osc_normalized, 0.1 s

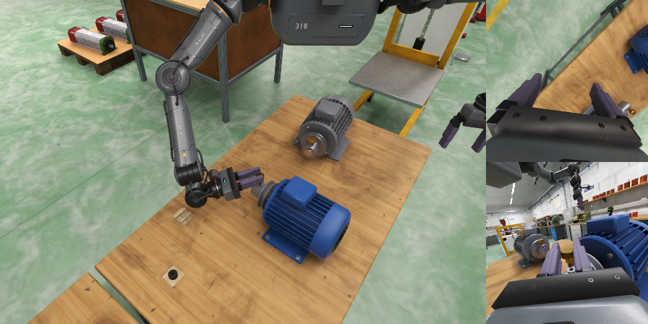R 378 -196 167, -24 95 19, 97 25 0, 26. L 351 405 284, 13 -13 -98, -3 -99 13, 94. Base. Camera 1057 -233 924, -70 -1 -72, -2 100 0

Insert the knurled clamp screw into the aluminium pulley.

[-0.001, 0.000, -0.005, 0.000, 0.000, 0.000, 0.98, 0.000, 0.000, 0.000, 0.000, 0.000, 0.000, -1.00, 0.000, 0.000, 0.000]
